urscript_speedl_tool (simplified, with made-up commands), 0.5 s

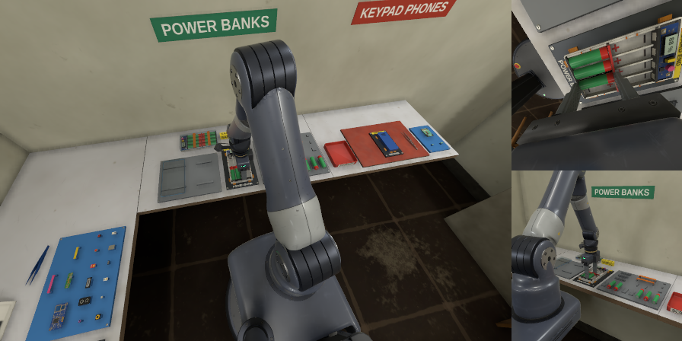R -56 706 478, 0 100 0, -20 0 98, 64. Base. Camera 1526, 0 83 56, 100 0 0

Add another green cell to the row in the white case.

speedl(in_tool([0.000, 0.001, -0.008, 0.00, 0.00, 0.00]), a=5)
rq_move(72)
set_base([0.000, 0.000, 0.000])
